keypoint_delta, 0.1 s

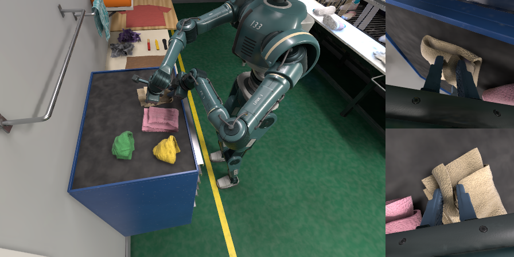R -185 645 685, -40 82 40, 1 -43 90, 22. L -82 639 724, -58 72 37, -9 39 -92, 22. Base. Camera 1639, 3 79 62, 100 -4 0

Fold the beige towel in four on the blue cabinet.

R502497493500500499500500500 L502497493500501498500502498
